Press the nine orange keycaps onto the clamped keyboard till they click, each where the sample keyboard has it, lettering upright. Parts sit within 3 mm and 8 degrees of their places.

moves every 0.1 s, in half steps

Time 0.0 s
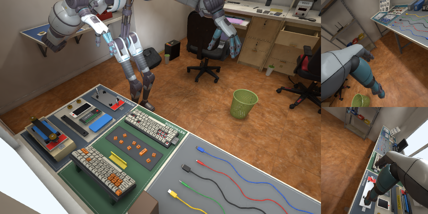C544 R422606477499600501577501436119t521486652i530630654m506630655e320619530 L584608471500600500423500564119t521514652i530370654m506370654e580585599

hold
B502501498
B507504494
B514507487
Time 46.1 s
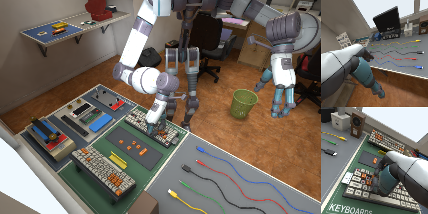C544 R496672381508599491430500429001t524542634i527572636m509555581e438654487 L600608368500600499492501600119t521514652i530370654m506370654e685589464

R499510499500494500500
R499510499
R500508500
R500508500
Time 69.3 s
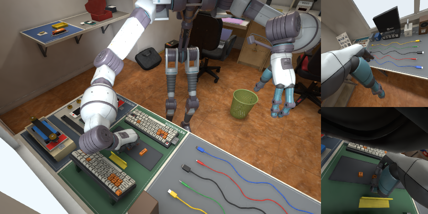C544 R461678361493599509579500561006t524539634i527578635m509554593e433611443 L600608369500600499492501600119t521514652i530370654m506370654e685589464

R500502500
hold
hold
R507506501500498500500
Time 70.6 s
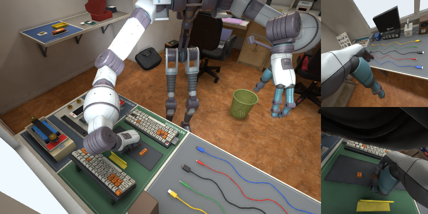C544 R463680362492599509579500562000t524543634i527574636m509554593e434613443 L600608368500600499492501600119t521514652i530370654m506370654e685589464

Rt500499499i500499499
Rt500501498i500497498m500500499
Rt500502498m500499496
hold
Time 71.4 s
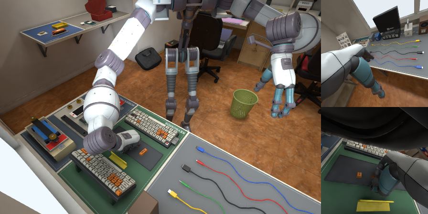C544 R463680362492599509579500562000t524543633i527573636m509554586e434613443 L600608369500600499492501600119t521514652i530370654m506370654e685589464

R501472501500504500500
R504450501500514500500m500501497e466476508
R516450507500542500500e442480529
R528464514501570499500e435512559
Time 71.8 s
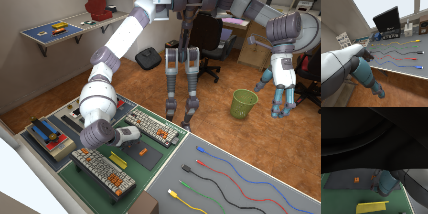C544 R465672362493599510587501549000t524543633i527572635m509555582e427610446 L600608368500600499492501600119t521514652i530370654m506370654e685589464

R534484517500584497500e436538580
R535496516499588496500e436536589
R535500516499590496500
R534500517497590497500
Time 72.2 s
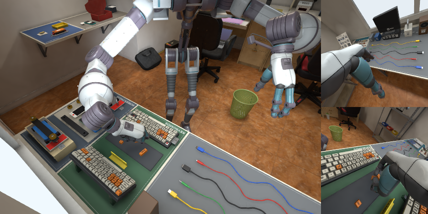C544 R473669366500599513599501487000t524543633i527572635m509555582e414616464 L600608368500600499492501600119t521514652i530370654m506370654e685589464

R535502519497588497500
R535502519497586497500e457520582
R538502519497584497500e490554578
R540502517497582497500e528594576
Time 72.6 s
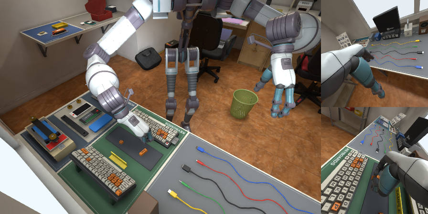C544 R481669369507599510571501430000t524543633i527572635m509555582e406622481 L600608369500600499492501600119t521514652i530370654m506370654e685589464

R537504517497582497500e552606567
R534504517497582500500e555588553
R535504519499584501500e559576534
R538502519499588501500e576576520
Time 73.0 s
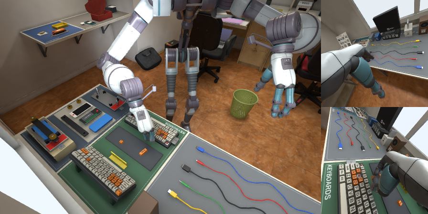C544 R488669373513599503518500402000t524543633i527572635m509555582e417641492 L600608368500600499492501600119t521514652i530370654m506370654e685589464

R538504519499588501500t501504498i500497499m500501499
R540500517499588504500
R540502517500584503500
R538502516500578503500
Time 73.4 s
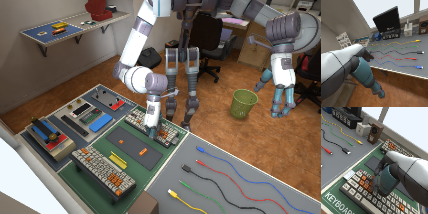C544 R496669376512599494454501411000t524543633i527572635m509556581e439657491 L600608369500600500492500600119t521514652i530370654m506370654e685589464

R530506513500558503500
R517516509501536504500
R507516504501518504500
hold
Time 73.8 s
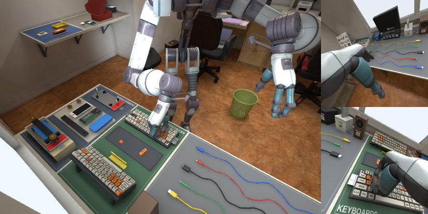C544 R500671378509599491430500429000t524543633i527572635m509556581e453662489 L600608368500600499492500600119t521514652i530370654m506370654e685589464

hold
hold
R500502500499500499500
R500504500493498493500
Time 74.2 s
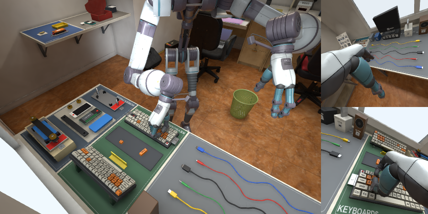C544 R500672378510599490429500429000t524543633i527572635m509556581e453662489 L600608368500600499492501600119t521514652i530370654m506370654e685589464

R499506501487498487500e481506535
R497510503490498490500
R499510501
R500508500
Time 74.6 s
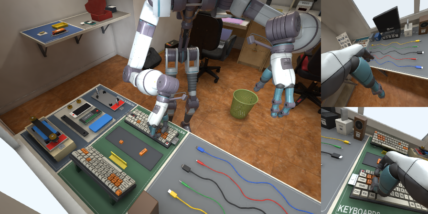C544 R500674378515598485430500428000t524543633i527572635m509556581e451663495 L600608369500600499492501600119t521514652i530370654m506370654e685589464

R501506499t501503499i500498499
Rt500501500i500499500
Rt500499500i500501500
hold
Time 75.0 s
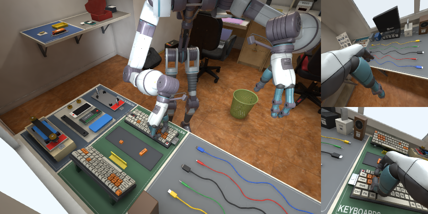C544 R500674378515598485430500428000t524544633i527573636m509556581e451663495 L600608369500600499492501600119t521514652i530370654m506370654e685589464

R500502500t500498500
Rt500497501i500502500
Rt500495501i499504500
Rt500494501i499504500
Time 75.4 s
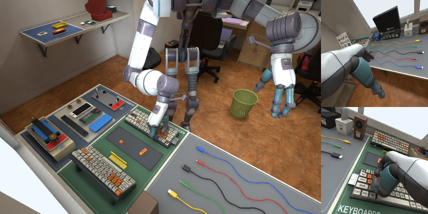C544 R500674378515598485430500428004t524541633i526576635m509556581e451663495 L600608369500600499492501600119t521514652i530370654m506370654e685589464

hold
Rt500496501
hold
Rt500497501
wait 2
Rt499498502
R500500500
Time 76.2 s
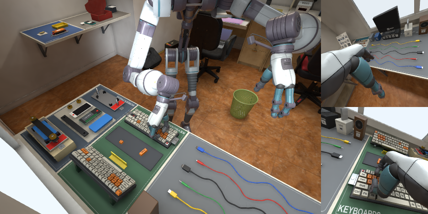C544 R500674378515598485430500428008t524538633i526577635m509556581e451663495 L600608369500600499492501600119t521514652i530370654m506370654e685589464

R504496501508500506500i500499500
R507492504517500509500
R513492510517500503500t500500501i500501500m500500501
R516498516511498497500t500502499i500501500m500499506
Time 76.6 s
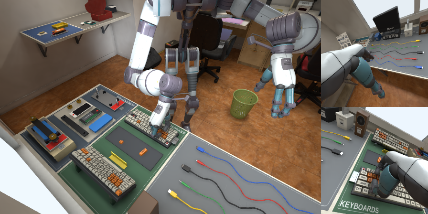C544 R502673380513599495430505428009t524537635i526577635m509556581e453662490 L600608368500600500492500600119t521514652i530370654m506370654e685589464

R511502514t500503499m500500507
R504504510501500499500t500502499m500500507
R501508504m500499506
R500514500
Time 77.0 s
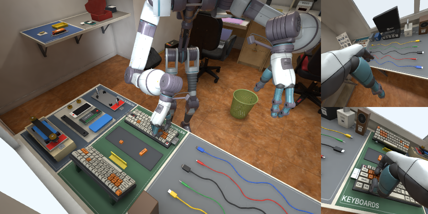C544 R503674382514599496431507428006t524539633i526577635m509554591e454663491 L600608369500600499492501600119t521514652i530370654m506370654e685589464

R499526499
R499538499m500500501
R501536499i499502503
R501534499i499503504
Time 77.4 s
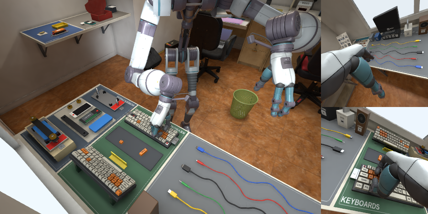C544 R502675381514599494431505428005t524539632i527575632m509554592e454663492 L600608369500600499492501600119t521514652i530370654m506370654e685589464

Ri499503505
Rt500500502i499504506
R501528499506498500500
R499502499506492500500t500500503i498505507e484494493
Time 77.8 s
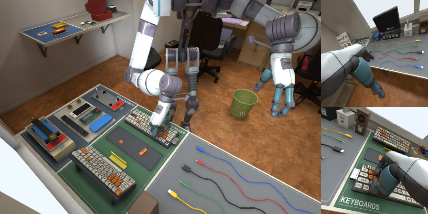C544 R502674381513599495431506428005t524539633i527575633m509554592e454663492 L600608369500600499492501600119t521514652i530370654m506370654e685590464

R492476497504480501500i498506507
R473472490501454501500t500500501i498506505
R458480486499426501500t500500499i500502500
R448494490497414500500i501498497
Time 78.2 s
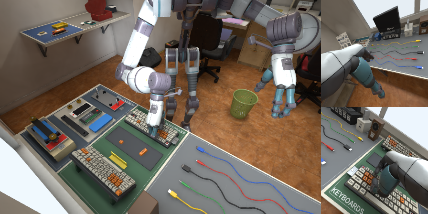C544 R496671380511599501466505406008t524539634i526580638m509554592e440657492 L600608368500600499492501600119t521514652i530370654m506370654e685589463

R448498490496412499500i501497497
R449498486496414496500
R451498484496414496500i500499499
R451498487496416496500
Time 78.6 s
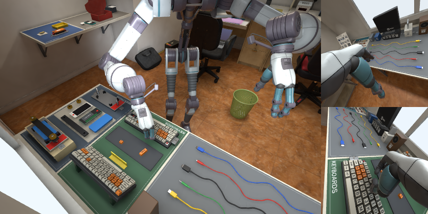C544 R486671377509599506530503405006t524539633i526578636m509554592e417642494 L600608368500600499492501600119t521514652i530370654m506370654e685589464

R451498487496420496500
R453498487497420494500e452430466
R456498487500420494500e455414446
R452498486501420499500e476426436
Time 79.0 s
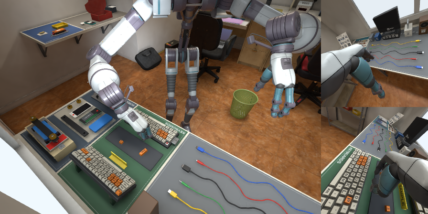C544 R476670375506599509579501438006t524539633i526577636m509554592e405626487 L600608369500600499492501600119t521514652i530370654m506370654e685590464

R451498484501420499500e509460432
R453500487501418499500
R455500489503414500500
R455498489503412500500
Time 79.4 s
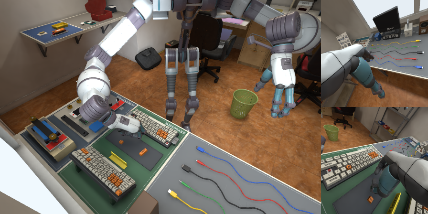C544 R466671373501599511600500497006t524539633i526577636m509554592e409619472 L600608369500600499492501600119t521514652i530370654m506370654e685589463

R456498487503412500500
R455498489503412503500
R455498489501412504500e538444420
R456504490501416504500e523426427
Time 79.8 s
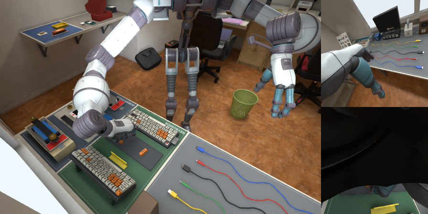C544 R456671370494599509581500558006t524539633i526577636m509554592e419612455 L600608368500600499492501600119t521514652i530370654m506370654e685589464

R459516490501426504500e520428438
R469530494501444501500e517448455
R482532496501470501500e514474475
R492528497500490503500e510496490
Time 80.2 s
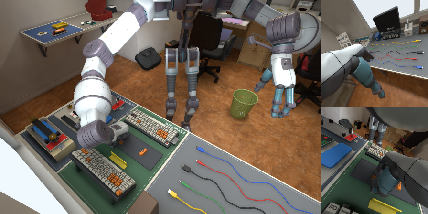C544 R450677369491599507558499582006t524539633i526577636m509554592e422601445 L600608368500600499492501600119t521514652i530370654m506370654e685589464

R499514499
hold
hold
hold
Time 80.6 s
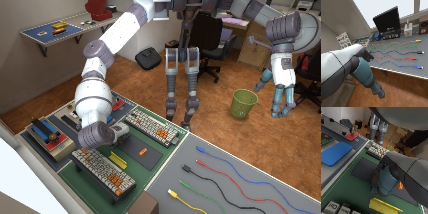C544 R450678369490599507557500582006t524539633i526577636m509554592e423601445 L600608369500600499492501600119t521514652i530370654m506370654e685589464

R507506507
R511512511
R510512510
R506508503
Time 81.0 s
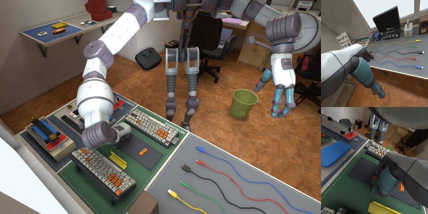C544 R452680371490599507557500582006t524539633i526577636m509554592e422603446 L600608368500600499492501600119t521514652i530370654m506370654e685589464

hold
hold
hold
Rt500503500i501496500
Rt500504500i501495500
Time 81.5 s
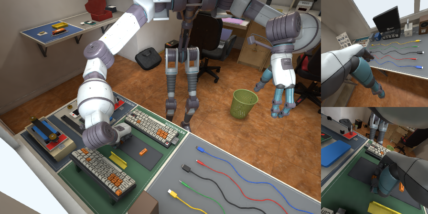C544 R452680370490599507557500582005t524540633i526577636m509554592e422603446 L600608368500600499492501600119t521514652i530370654m506370654e685589464

Rt500504500i501495500
Rt500504500i500495500
Ri500495500
Rt500500499i500498499
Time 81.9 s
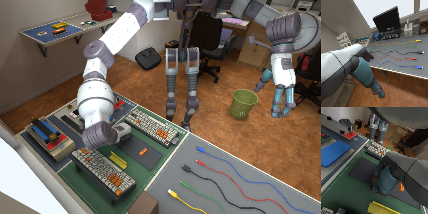C544 R452680370490599507557500582000t524543634i527572636m509554592e422603446 L600608369500600499492501600119t521514652i530370654m506370654e685589464

Rt501502497i501497497m500500497
Rt501503497m500499496
Rt501505498i501496498m500500496
Rm500500496
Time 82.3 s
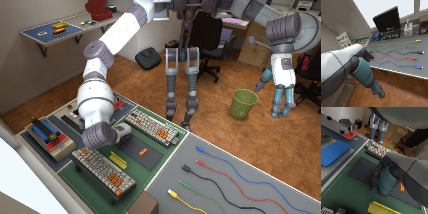C544 R452680370490599507557500582000t524542633i527571635m509553589e422603446 L600608368500600499492501600119t521514652i530370654m506370654e685589464

Rm500500496
Rm500500496
hold
R501488501t500505498m500501497
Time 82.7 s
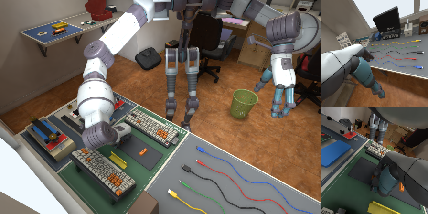C544 R452680370490599507557500582000t524542633i527571635m509554584e422603446 L600608368500600499492501600119t521514652i530370654m506370654e685589464

R504466501500502500500
R520452497500518500500
R551452495500544500500
R574468495501564499500e480504520
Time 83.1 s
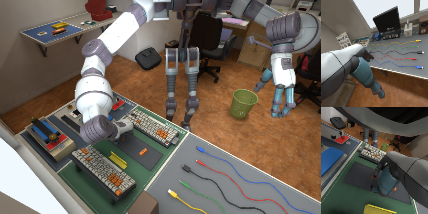C544 R457671370490599508570501572001t524542633i527572636m509555582e420601448 L600608369500600499492501600119t521514652i530370654m506370654e685589464

R582484492500574497500
R585496492500578497500
R588502492500580497500
R588502492497580497500
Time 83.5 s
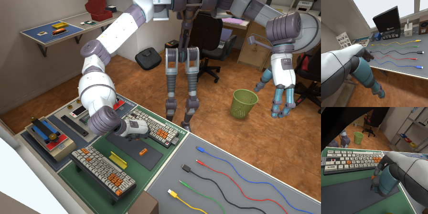C544 R474669369495599512595501530001t524542633i527572636m509555582e415605454 L600608368500600500492500600119t521514652i530370654m506370654e685590464

R586502493497580497500e466512545
R586500493496578496500e469508539
R583500493496576496500e474508534
R579504495497572497500e483508525
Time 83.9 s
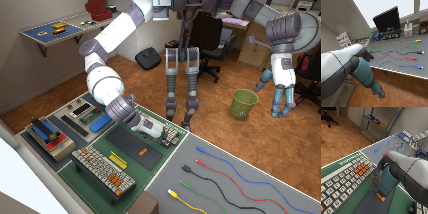C544 R495669367503599512594502465001t524542633i527572636m509555582e410607461 L600608369500600500492500600119t521514652i530370654m506370654e685590464

R569502496497564497500
R557506497497548497500
R537514500497530497500
R518514499497516497500
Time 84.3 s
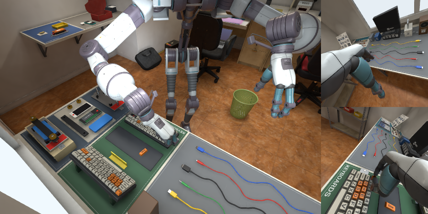C544 R507670366508599510575501434001t524542633i527572636m509555582e409609463 L600608369500600499492500600119t521514652i530370654m506370654e685589464

R506508500
hold
hold
R500502500
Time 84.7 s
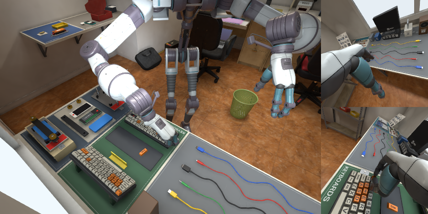C544 R508671366509599509573500432001t524542633i527572636m509555582e409610464 L600608369500600499492501600119t521514652i530370654m506370654e685589464

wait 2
R499502499
hold
R500502500
hold
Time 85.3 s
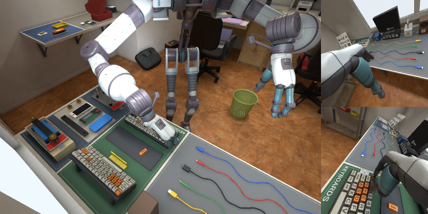C544 R508672366509599509573500432001t524542633i527572636m509555582e409610464 L600608368500600499492501600119t521514652i530370654m506370654e685589464

hold
R500504500
R501510501499502501500
R501512501
R500510500500500500500
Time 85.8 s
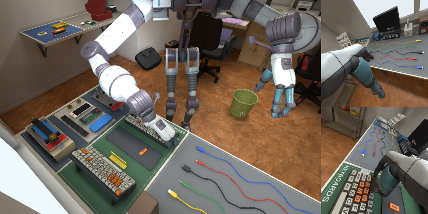C544 R508673366508599508572500431001t524542633i527572636m509555582e410611464 L600608368500600499492501600119t521514652i530370654m506370654e685590464

R499506499
R500504500t501503499i500497499m500500499
Rt500501500i500499500m500500499
Rt500499500i500501500m500500501
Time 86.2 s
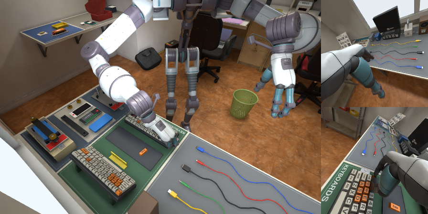C544 R508674366508599508573500431001t524542633i527572636m509555581e410611464 L600608368500600499492501600119t521514652i530370654m506370654e685589464

Rm500500501
Rt500498500i500501500
Rt500498500i500502500
Rt500496501i500504500
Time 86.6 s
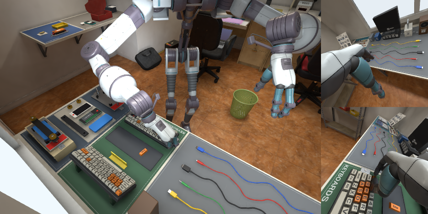C544 R508674366508599509573500431003t524541633i527573636m509555582e410611464 L600608368500600499492501600119t521514652i530370654m506370654e685589464

Rt500495501
Rt500495501
hold
Rt501497500
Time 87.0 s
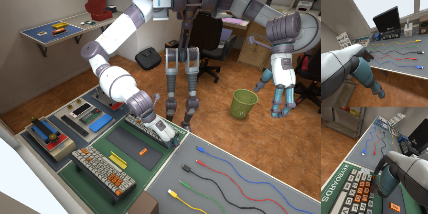C544 R508674366508599509573500431009t524537633i527576636m509555582e410611464 L600608369500600499492501600119t521514652i530370654m506370654e685589464

hold
hold
Rt500499501
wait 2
Rt499500501
R499498501501500501500
R497494503504500504500
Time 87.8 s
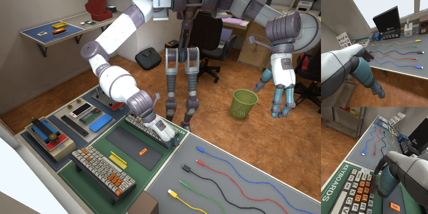C544 R508674366508599509573501431009t524536634i527576636m509555582e410611464 L600608369500600499492501600119t521514652i530370654m506370654e685590464

R490492507506500506500t500501500
R482494513507500507500t500503499i499501499m500499505
R480500514506500506500m500500507
R489504508i499501500m500500508
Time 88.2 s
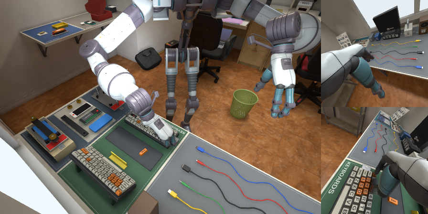C544 R504673369503599513572507431007t524538633i526577635m509554588e409609464 L600608369500600499492501600119t521514652i530370654m506370654e685589464

R496508504m500500506
R500510500
R501518499
R501532499
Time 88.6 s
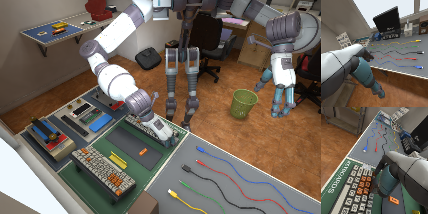C544 R505675369504599513572506431006t524539633i527575633m509554592e409609464 L600608369500600499492501600119t521514652i530370654m506370654e685589464

R500538500
hold
Ri499504505
Rt501500502
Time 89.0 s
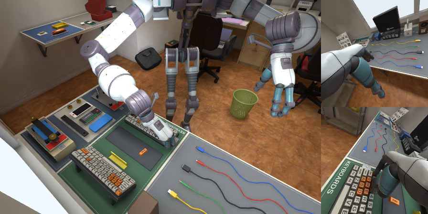C544 R505675368505599512572505431005t524539632i527574632m509554592e409610464 L600608369500600499492501600119t521514652i530370654m506370654e685590464

Ri499505506
R497518503i498506506
R496492501t500501503
R476478493501502501500i498507506e486478503
